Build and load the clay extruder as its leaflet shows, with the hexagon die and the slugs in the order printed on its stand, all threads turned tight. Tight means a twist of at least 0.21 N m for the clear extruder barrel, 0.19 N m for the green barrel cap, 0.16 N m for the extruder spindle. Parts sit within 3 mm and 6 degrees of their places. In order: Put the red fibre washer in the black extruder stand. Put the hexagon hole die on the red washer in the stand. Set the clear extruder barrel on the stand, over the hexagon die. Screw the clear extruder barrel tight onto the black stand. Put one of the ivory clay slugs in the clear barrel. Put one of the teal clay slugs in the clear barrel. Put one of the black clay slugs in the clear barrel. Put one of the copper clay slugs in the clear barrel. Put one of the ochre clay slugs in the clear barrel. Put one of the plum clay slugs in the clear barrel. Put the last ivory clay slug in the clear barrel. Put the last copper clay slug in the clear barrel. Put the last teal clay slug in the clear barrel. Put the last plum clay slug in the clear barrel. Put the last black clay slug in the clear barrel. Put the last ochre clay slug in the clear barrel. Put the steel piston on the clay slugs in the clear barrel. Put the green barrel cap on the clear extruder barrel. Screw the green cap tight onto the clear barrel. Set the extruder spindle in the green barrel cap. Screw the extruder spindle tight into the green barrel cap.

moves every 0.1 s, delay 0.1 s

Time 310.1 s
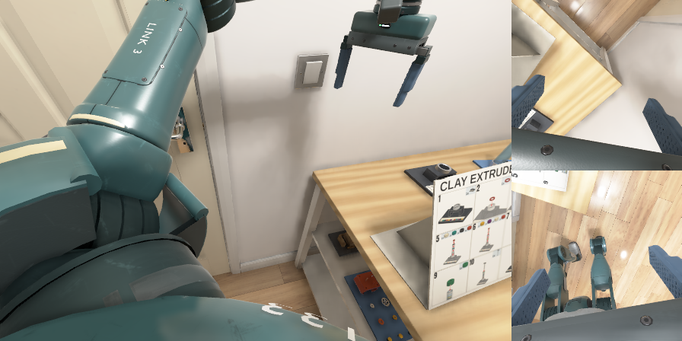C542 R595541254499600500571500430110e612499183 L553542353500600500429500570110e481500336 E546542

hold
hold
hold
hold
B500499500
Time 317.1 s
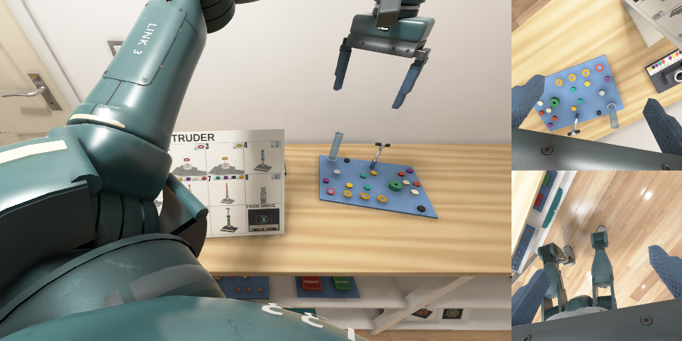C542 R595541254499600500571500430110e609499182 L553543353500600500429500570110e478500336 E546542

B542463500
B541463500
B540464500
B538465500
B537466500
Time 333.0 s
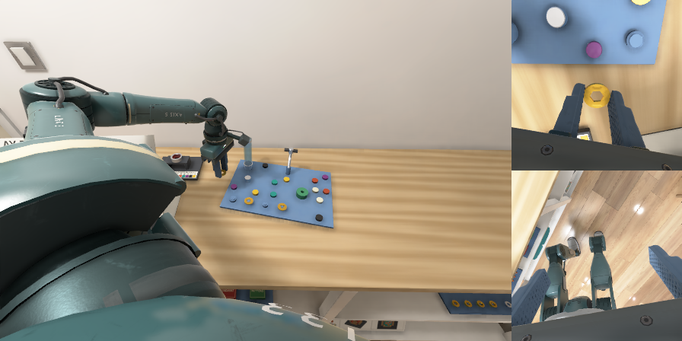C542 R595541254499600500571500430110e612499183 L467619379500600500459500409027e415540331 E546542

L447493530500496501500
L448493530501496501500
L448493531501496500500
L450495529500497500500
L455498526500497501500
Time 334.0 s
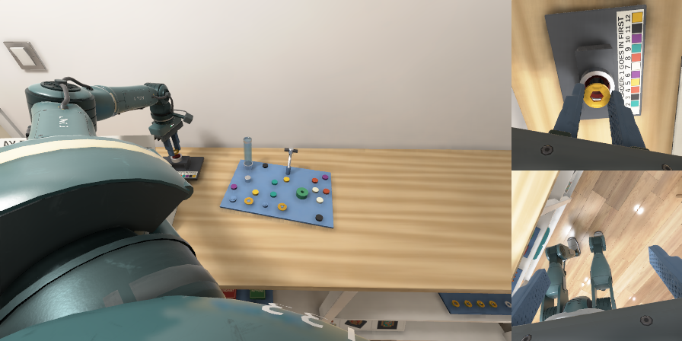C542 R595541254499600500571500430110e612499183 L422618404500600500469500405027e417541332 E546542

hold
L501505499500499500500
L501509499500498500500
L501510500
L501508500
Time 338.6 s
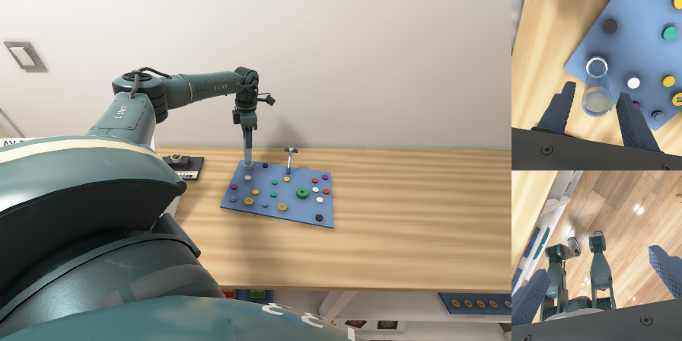C542 R595541254499600500571500430110e612499183 L490608404500600500522500403046e444542346 E546542

L500503500500500499460
L500500500500500500463
hold
hold
L500497500
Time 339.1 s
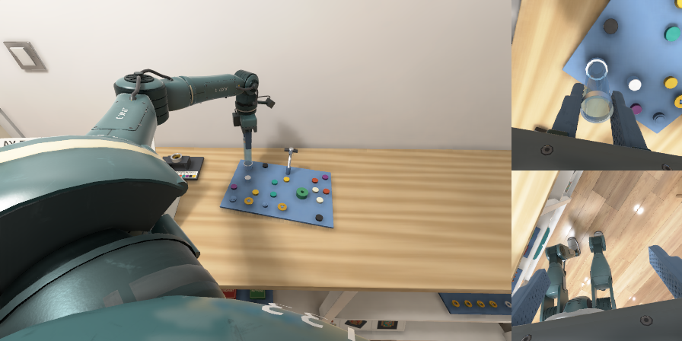C542 R595541254499600500571500430110e612499183 L490609404500600500522500403029e445542346 E546542

L500486500
L499474500500498499500
L494468500500491500500
L488469500500481500500
L481480500500468500500
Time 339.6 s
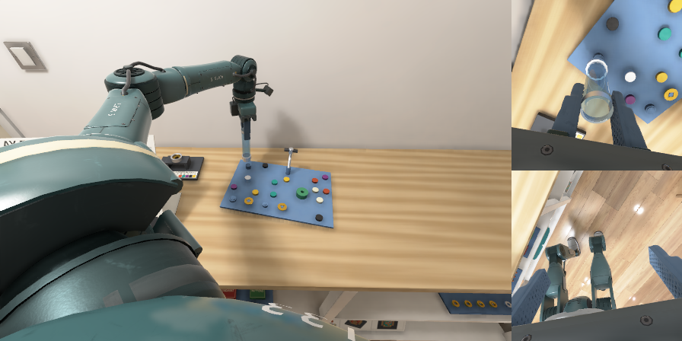C542 R595541254499600500571500430110e612499183 L487596404500600500537500407029e441539345 E546542

L474491500500457500500
L471496501499452500500
L471497501499452500500
L472497500500452501500
L471497500500452501500
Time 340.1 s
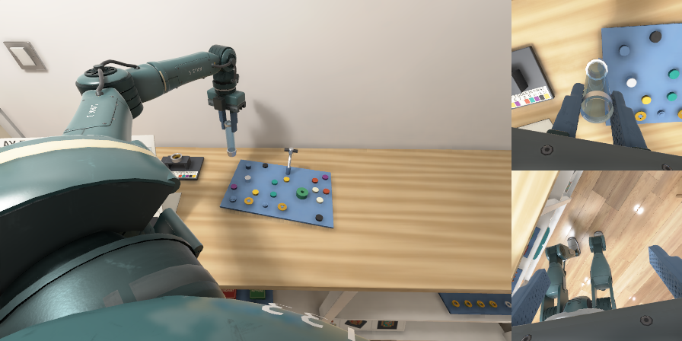C542 R595541254499600500571500430110e612499183 L473593404500600500592500461029e433538342 E546542

Re500500501 L471497500500452500500e484496492
L471497500500451500500
L471496500500451500500
L471497500500452500500
L471497501500452500500
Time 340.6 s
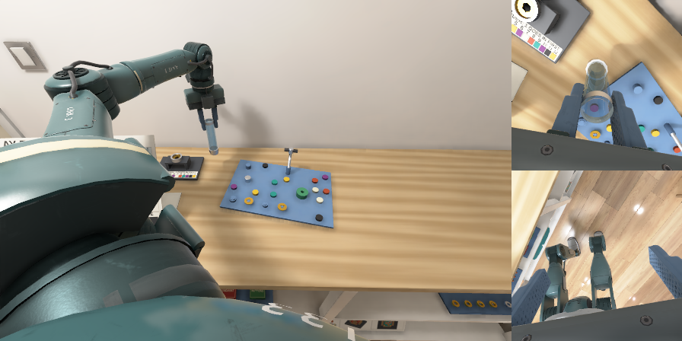C542 R595541254499600500571500430110e612499183 L457591404500600500586500551029e424537337 E546542

L471497501499452500500
L471497500499451500500
L471497500500451501500
L471496500500452501500
L471496501500452500500
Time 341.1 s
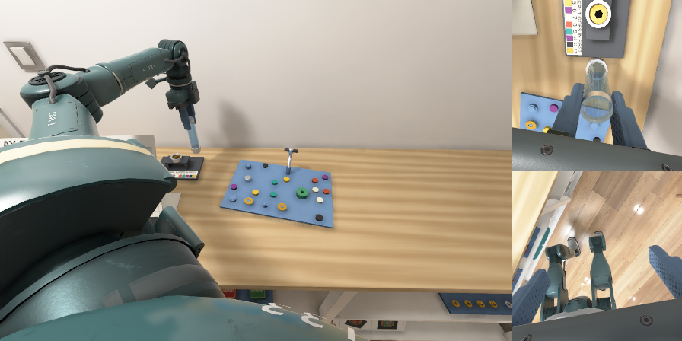C542 R595541254499600500571500430110e612499183 L439589404500600500500500600029e417538332 E546542

L472497501500452500500
L472497500500452500500
L474498500500454500500
L477501500500458500500
L484508500500473500500
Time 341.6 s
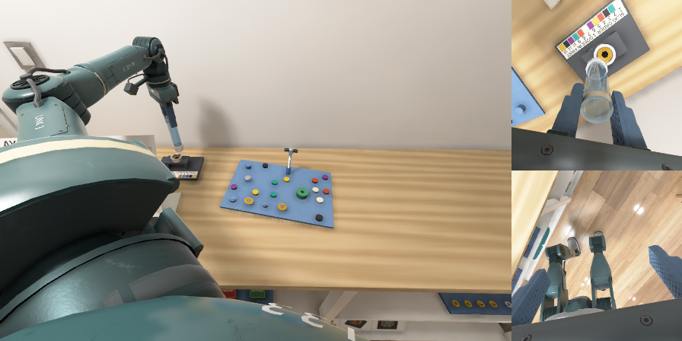C542 R595541254499600500571500430110e612499183 L425589403500600500423500563029e413538329 E546542

L491512500500488500500
L497509500
L499503500500499500500
hold
hold
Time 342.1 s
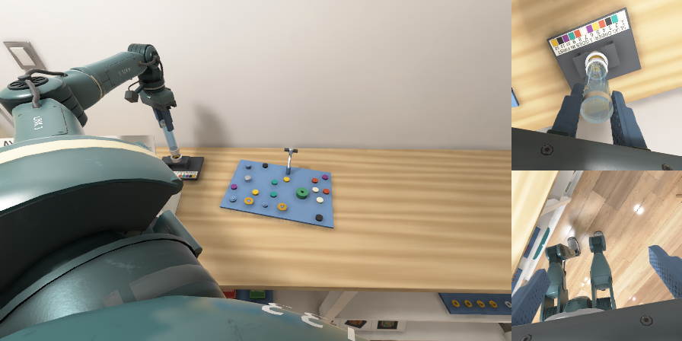C542 R595541254499600500571500430110e612499183 L422592403500600500416500554029e413538329 E546542

L501504501
L501509501
L501509500
L501506500
L500504500
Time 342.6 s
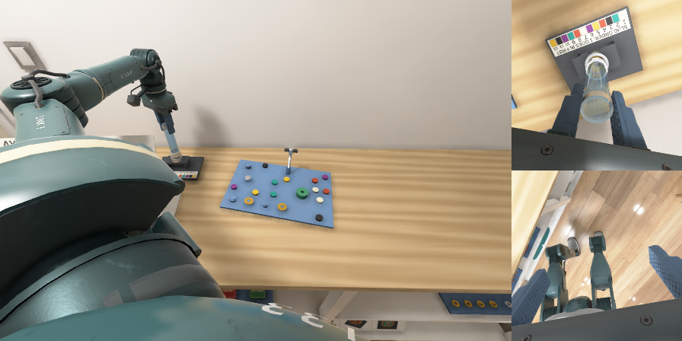C542 R595541254499600500571500430110e612499183 L422596404500600500416500554029e413539329 E546542

L500503500
L500502500
hold
hold
L500501501500522500500
L500501501500544500500
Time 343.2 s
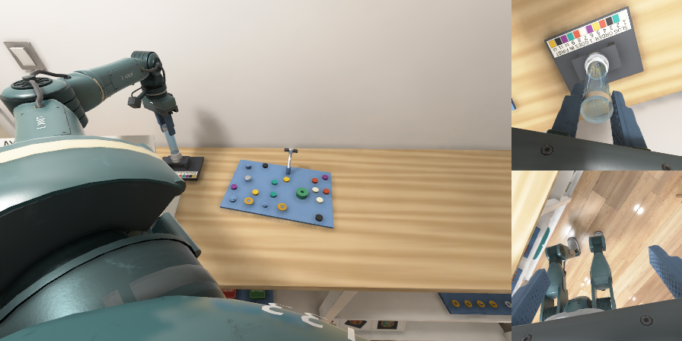C542 R595541254499600500571500430110e612499183 L422596404500600500419500558029e413539329 E546542

L500501501500551500500
L500501501500552500500
L500501501500552500500
L500501500500552500500
L500501500500552500500
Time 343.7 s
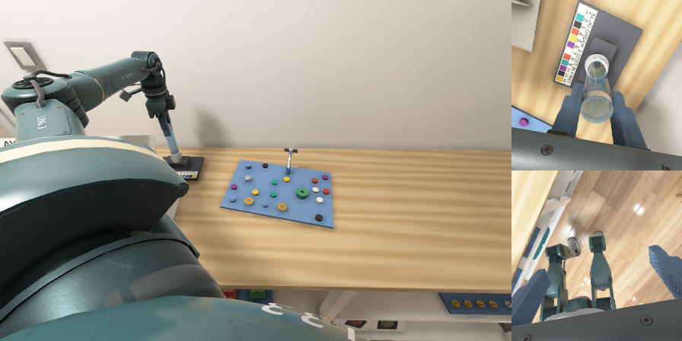C542 R595541254499600500571500430110e612499183 L422596404500600500502500600029e413539329 E546542

L500501500500552500500
L501501500500552500500
L501501500500552500500
L500501500500552500500
L500501500500552499500
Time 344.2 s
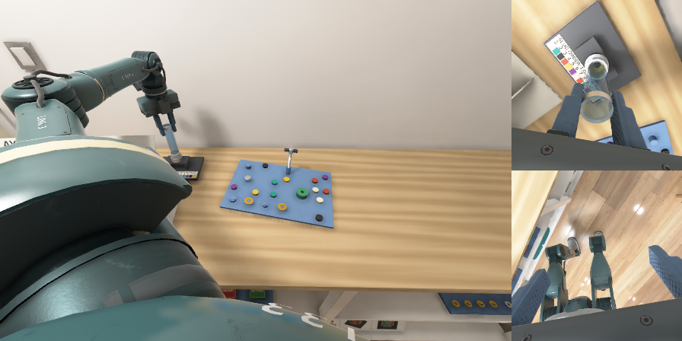C542 R595541254499600500571500430110e612499183 L422596404500600500580500561029e413539329 E546542

L500501500500551499500
L500501500501551499500
L500501500501552499500
L500501500500552499500
L500501500500551499500
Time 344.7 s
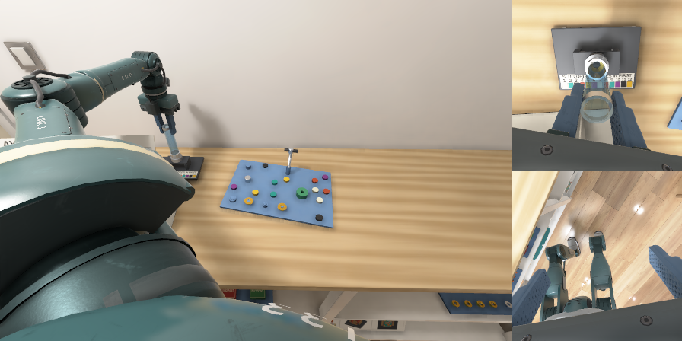C542 R595541254499600500571500430110e612499183 L422596404499600500590500457029e413539329 E546542

L500501500500551499500
L500501500500552499500
L500501500500552499500
L500501500500551499500
L500501500500551499500
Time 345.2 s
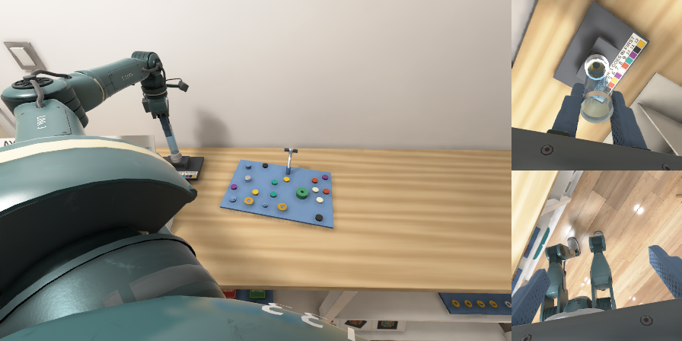C542 R595541254499600500571500430110e612499183 L422597404499600500514500401029e413539329 E546542

L500501500500552499500
L500501500500552500500
L500501500500551500500
L500501500500551499500
L500501501500552500500
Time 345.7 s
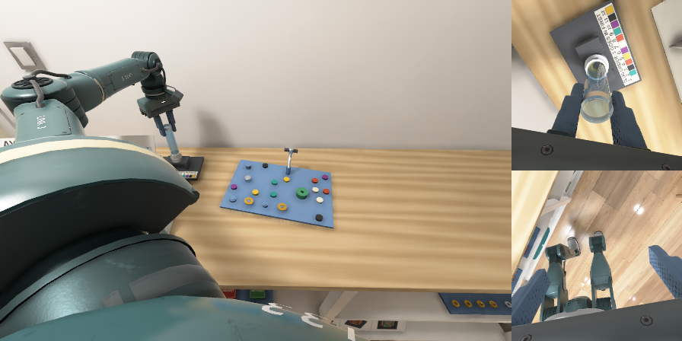C542 R595541254499600500571500430110e612499183 L422597404500600500425500434029e413539329 E546542

L500501501500548500500
L500501501500530499500
hold
hold
hold
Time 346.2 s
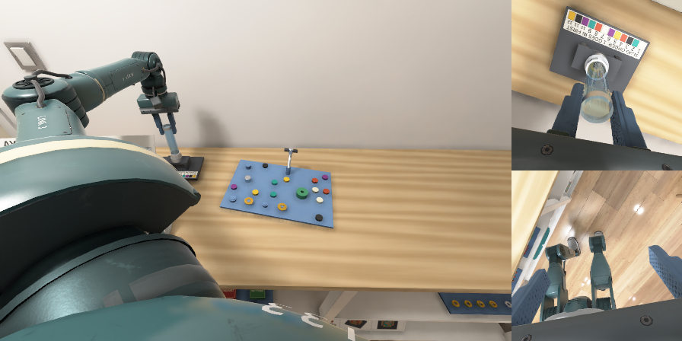C542 R595541254499600500571500430110e612499183 L422597404500600500401499485029e413539330 E546542

L500500500500500500500
hold
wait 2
L500501501500500500510
hold
hold
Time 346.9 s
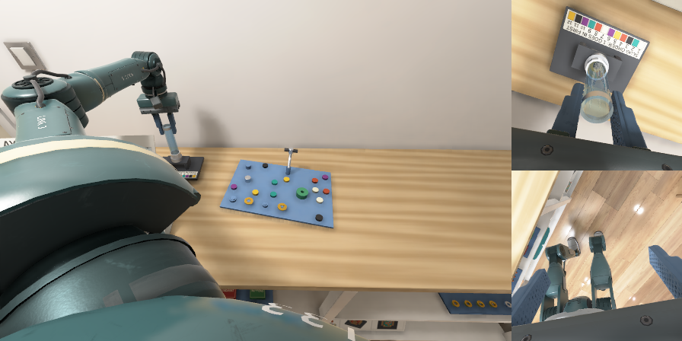C542 R595541254499600500571500430110e612499183 L422597404499600500401499485035e413539330 E546542

L500500500
L500500499500491500500
L500500499500470500500
L500500500500454500500
L500500500500449500500
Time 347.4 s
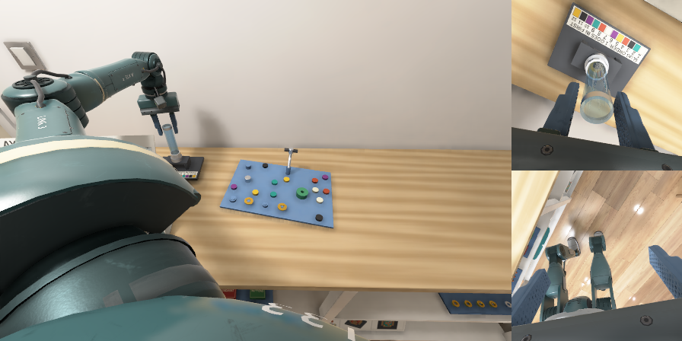C542 R595541254499600500571500430110e612499183 L422597404499600500407499465039e413539329 E546542

L500500500500448500500
L500500500500447500500
L500500500500447500500
L500500500500447500500
L500500500500448500500
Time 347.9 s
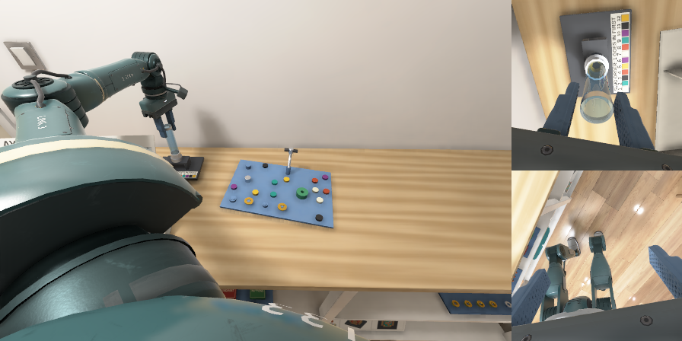C542 R595541254499600500571500430110e612499183 L422597404500600500490500401039e413539329 E546542

L500500499500448500500
L500500499500447500500
L500500500500447500500
L500500501500447500500
L501500500500448500500
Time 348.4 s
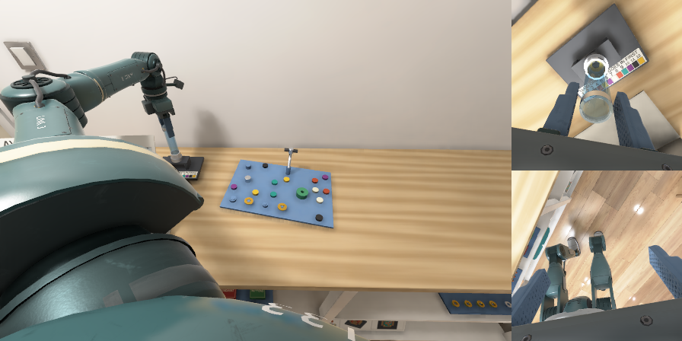C542 R595541254499600500571500430110e612499183 L422597403500600500572500431039e413539329 E546542

L501500500500448500500
L500500500500447500500
L500500500500447500500
L500500500500448500500
L500500500499448500500
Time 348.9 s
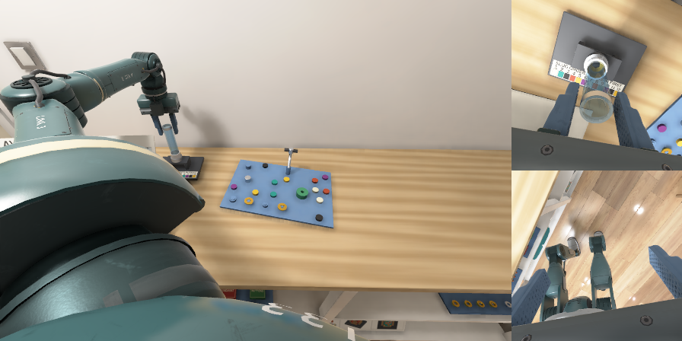C542 R595541254499600500571500430110e612499183 L423597403500600500597500525039e413538329 E546542

L500500500499447500500
L500500500500447500500
L500500500500448500500
L500500500500448500500
L500500500499447500500
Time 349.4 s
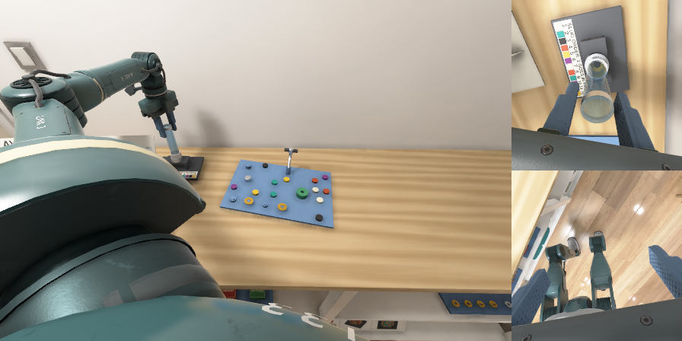C542 R595541254499600500571500430110e612499183 L422597403500600500521500598039e413538329 E546542

L500500500499447500500
L500500501500447500500
L500500500500448500500
L499500500500448500500
L500500500499456500500
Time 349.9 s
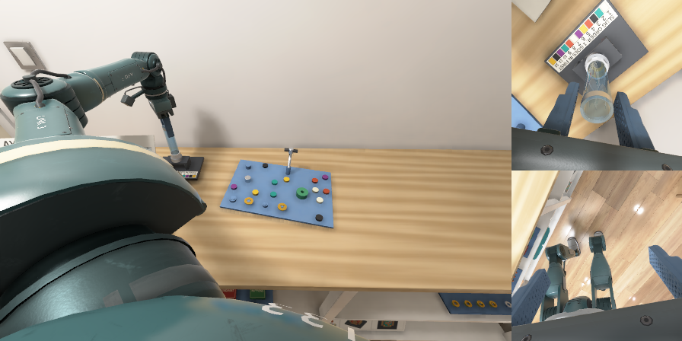C542 R595541254499600500571500430110e612499183 L422597404500600500435500576039e413539329 E546542

L500500500499476500500
hold
hold
L500500500500500500461
hold
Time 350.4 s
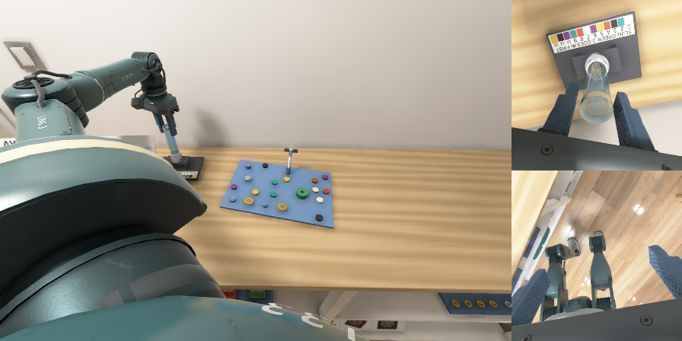C542 R595541254499600500571500430110e612499183 L422597404500600500410500544039e413539329 E546542

hold
hold
hold
hold
L500500500500509500500
L500500500500530500500
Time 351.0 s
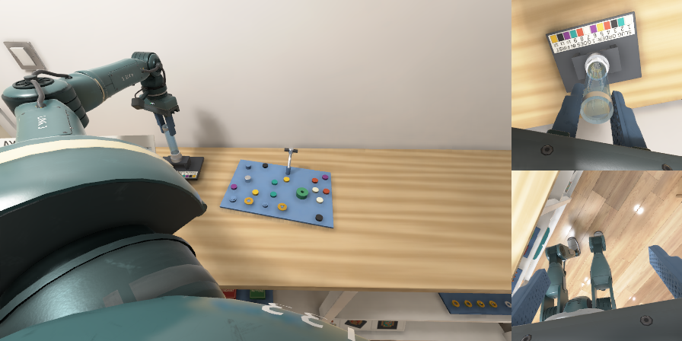C542 R595541254499600500571500430110e612499183 L422597404500600500411500545029e413539329 E546542

L500500500501546500500
L500500500501551500500
L500500500500552500500
L500500500500553500500
L501500500501553499500
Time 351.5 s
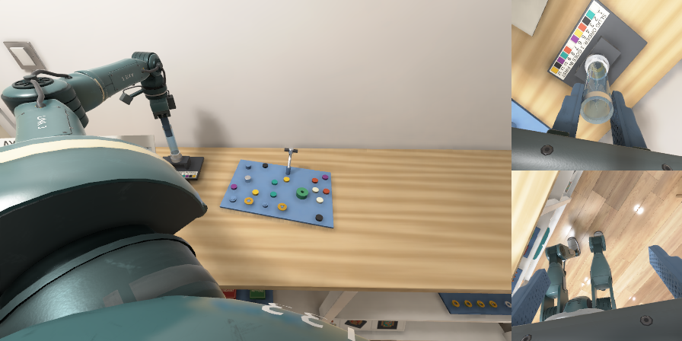C542 R595541254499600500571500430110e612499183 L422597404499600500479500598029e413539329 E546542

L501500500500553499500
L501500500500553499500
L501500500501553499500
L501500500500552499500
L501500500500552499500
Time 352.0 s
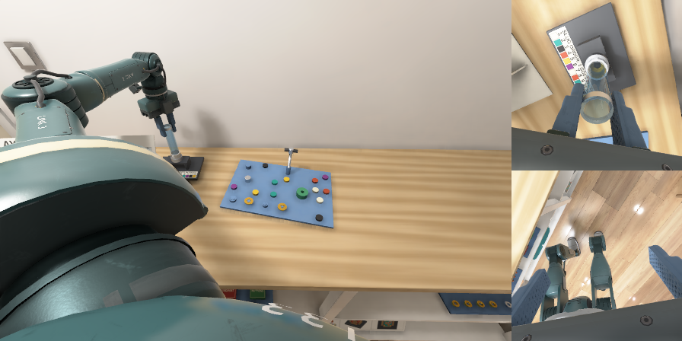C542 R595541254499600500571500430110e612499183 L422597404499600500572501569029e413539329 E546542

L501500500500553499500
L501500500500553499500
L501500500500553499500
L500500500500553499500
L500500499500552499500
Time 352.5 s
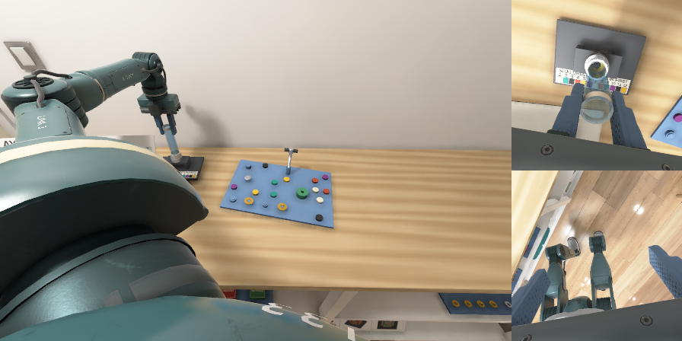C542 R595541254499600500571500430110e612499183 L422597404499600500597501476029e413539329 E546542

L501500500500552499500
L501500500500553499500
L501500499500553499500
L500500500500553499500
L500500500500553499500
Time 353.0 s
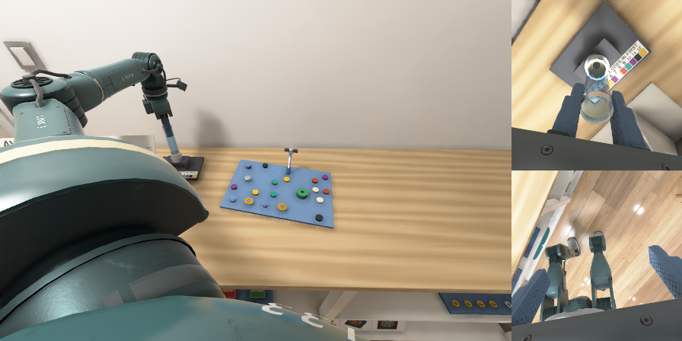C542 R595541254499600500571500430110e612499183 L422597404499600501531501405029e413538329 E546542

L500500500500552499500
L500500500500552499500
L500500500500553499500
L500500500500553500500
L500500500500552500500
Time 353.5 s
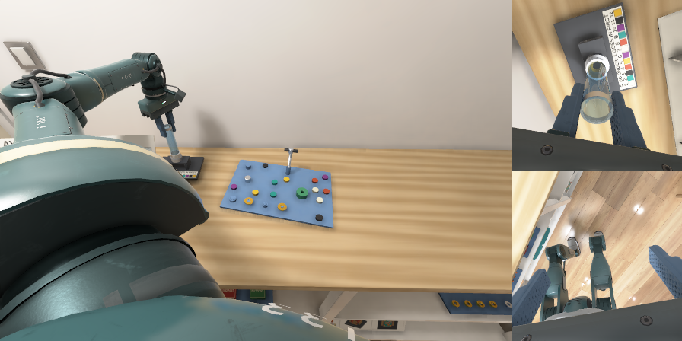C542 R595541254499600500571500430110e612499183 L422597404499600501444500417029e413538329 E546542

L500500500500552500500
L500500500500545500500
L500500500500524500500
hold
hold
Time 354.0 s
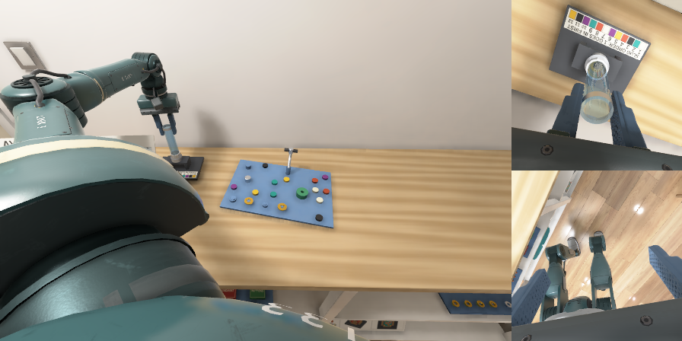C542 R595541254499600500571500430110e612499183 L422597404500600500401500484029e413538329 E546542

L500500500500500500510
hold
hold
hold
L500500500500499500500
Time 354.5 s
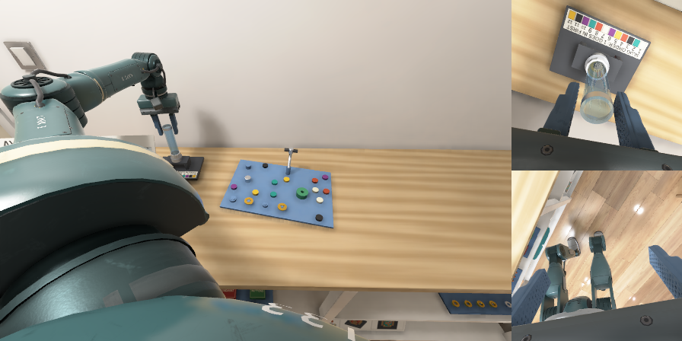C542 R595541254499600500571500430110e612499183 L422597404500600500401500484039e413538329 E546542

L500500500500482500500
L500500500499460500500
L500500500499450500500
L500500500500448500500
L500500499500448500500
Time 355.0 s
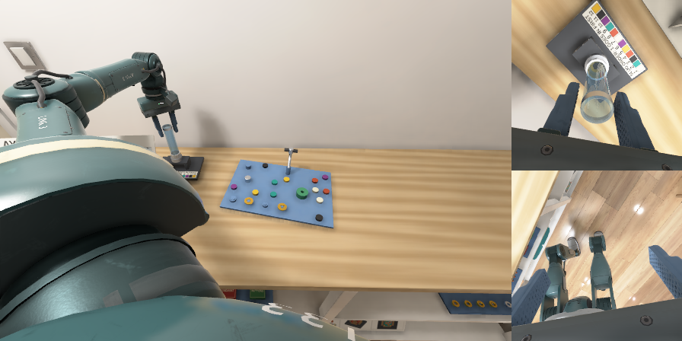C542 R595541254499600500571500430110e612499183 L422597404500600500435500424039e413539329 E546542

L500500499500448500500
L500500500500448500500
L500500500500447500500
L500500500500447500500
L500500500500448500500
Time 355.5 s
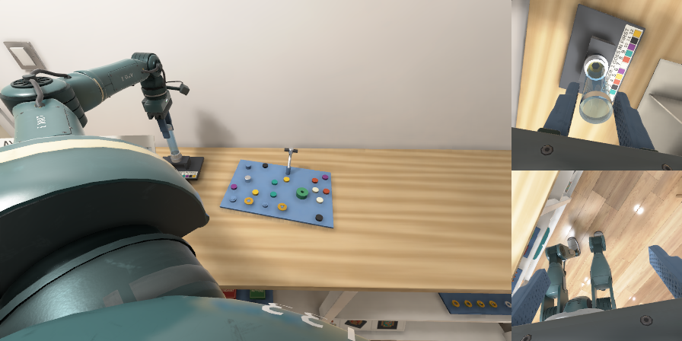C542 R595541254499600500571500430110e612499183 L422597403500600500520500402039e413538329 E546542

L500500500500448500500
L500500500500447500500
L500500500500447500500
L500500500499448500500
L500500500499448500500
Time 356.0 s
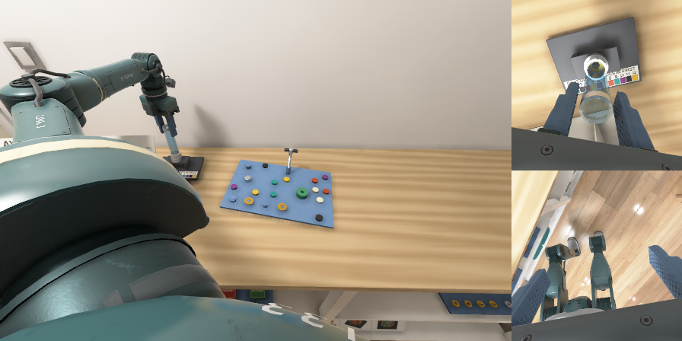C542 R595541254499600500571500430110e612499183 L422597403500600500597500474039e413538329 E546542

L500500500500448500500
L500500500500448500500
L500500500500447500500
L500500500499447500500
L500500500499448500500
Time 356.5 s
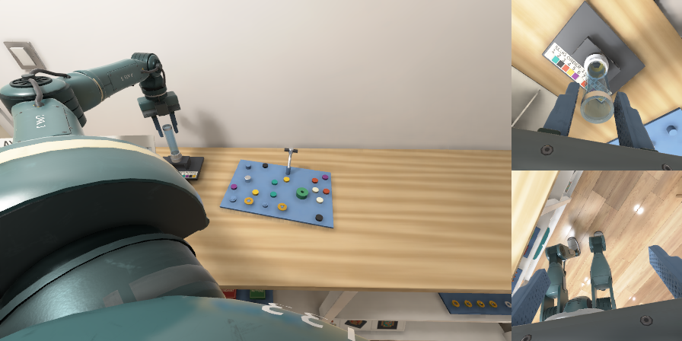C542 R595541254499600500571500430110e612499183 L422597403500600500580500560039e413538329 E546542

L500500501500448501500
L501500501500448501500
L501500500500447500500
L500500500500447500500
L499500500500448500500
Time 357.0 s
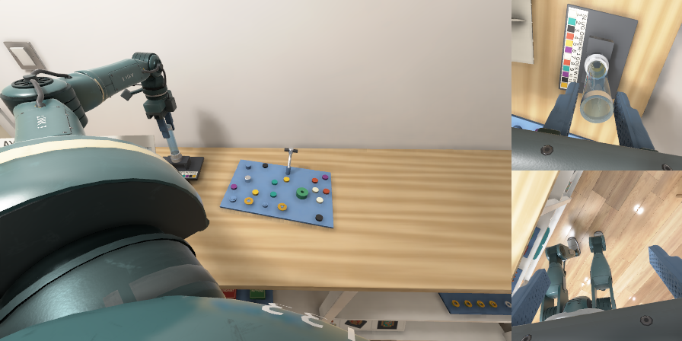C542 R595541254499600500571500430110e612499183 L423597404499600500491499600039e413538329 E546542

L500500500499448499500
L500500500500448499500
L500500500500449500500
L500500500499465500500
L500500500500487500500
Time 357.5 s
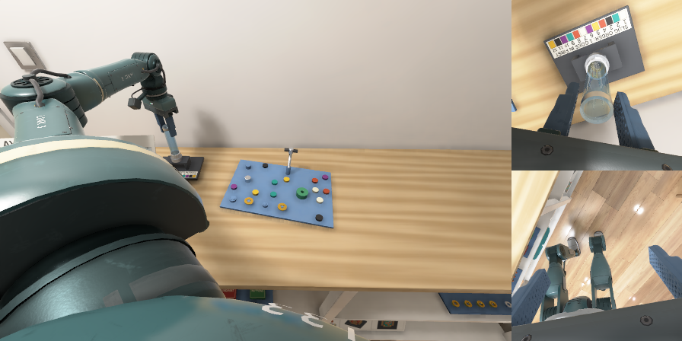C542 R595541254499600500571500430110e612499183 L422597404500600500412500547039e413539329 E546542

L500500500500498500500
L500500499500500500461
hold
hold
L500500500
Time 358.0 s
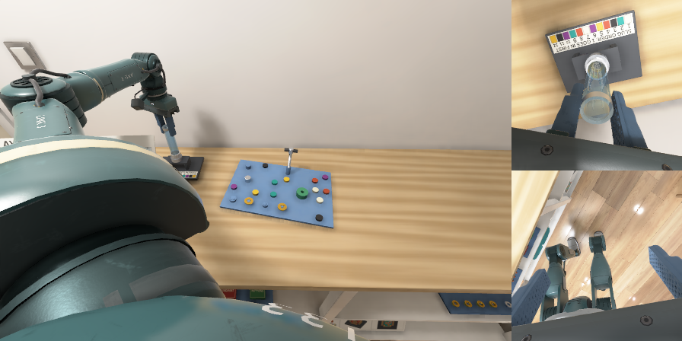C542 R595541254499600500571500430110e612499183 L422597404500600501411500545030e413538329 E546542

L500500500500502500500
L500500500500518500500
L500500500500539500500
L500500500500550500500
L500500500500553500500
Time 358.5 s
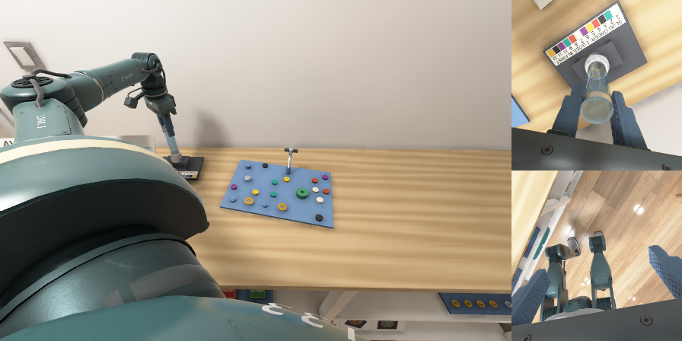C542 R595541254499600500571500430110e612499183 L422597404500600500443500582029e413538329 E546542

L501500500500553500500
L501500500500552500500
L501500500500552500500
L501500500501553500500
L501500500501553500500
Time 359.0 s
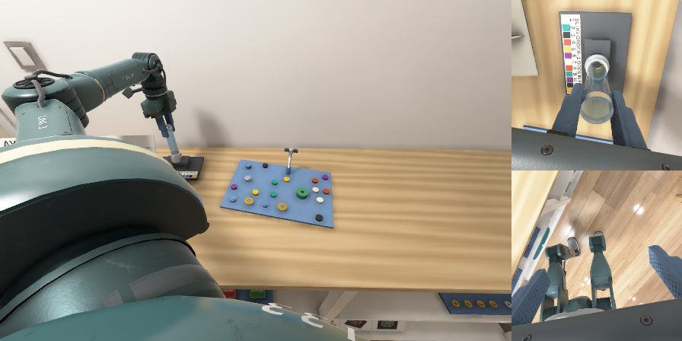C542 R595541254499600500571500430110e612499183 L422597404500600500540500592029e413539329 E546542

L501500500501552500500
L501500500500541500500
L501500500500526499500
L501500500500519499500
L501500500500518499500
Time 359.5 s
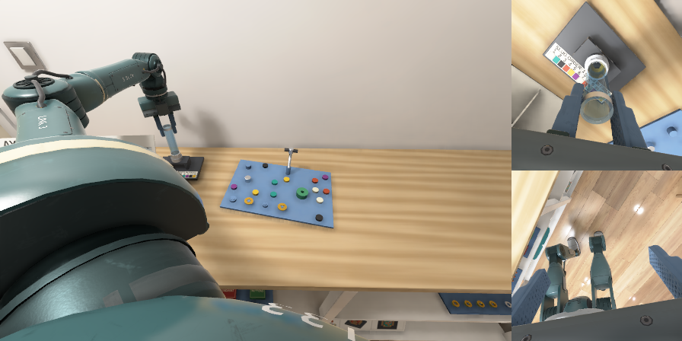C542 R595541254499600500571500430110e612499183 L422597404499600500589501546029e413539329 E546542

L501500500500517499500
L501500500500518499500
L501500500500529499500
L501500499500542499500
L501500499500539499500
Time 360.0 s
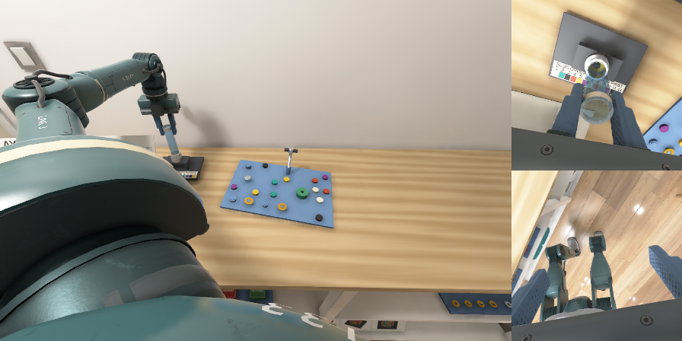C542 R595541254499600500571500430110e612499183 L422597404499600500600501496029e413539329 E546542

L501500499500527499500
L501500500500519499500
L501500500500517499500
L501500499500517499500
L501500499500518499500
